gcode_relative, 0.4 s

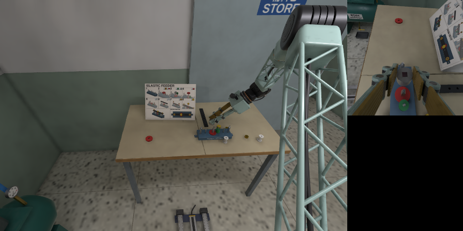R 871 -120 972, 10 67 -73, 99 -16 0, 39. Camera 65 204 1670, 78 -5 -63, -6 -100 0

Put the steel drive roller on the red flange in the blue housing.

G91 G1 X0.5 Y-17.7 Z-16.8 A0.0 B0.1 C-0.8 S0.0
